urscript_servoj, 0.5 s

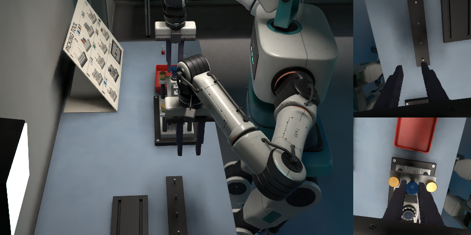R joints 110 29 -91 107 109 -93 -19, 393 -83 166, 1 0 -100, -99 -14 -1, 24. L joints 116 76 -90 126 111 -106 -29, 319 320 179, 0 0 -100, 99 14 0, 38. Torso joints 330. Base. Camera 301 1118 981, 5 -76 -65, -100 -8 2
servoj([1.9147, 0.5056, -1.5798, 1.8698, 1.8990, -1.6267, -0.3352]) # right
rq_move(208) # right
servoj([2.0308, 1.3322, -1.5739, 2.2064, 1.9302, -1.8548, -0.5047]) # left
rq_move(180) # left
set_torso([0.330])
set_base([0.000, 0.000, 0.0000])

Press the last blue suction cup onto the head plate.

servoj([1.9038, 0.5033, -1.5839, 1.8682, 1.8941, -1.6242, -0.3366]) # right
rq_move(255) # right
servoj([2.0308, 1.3285, -1.5739, 2.2006, 1.9310, -1.8565, -0.5064]) # left
set_torso([0.329])
set_base([0.000, 0.000, 0.0002])
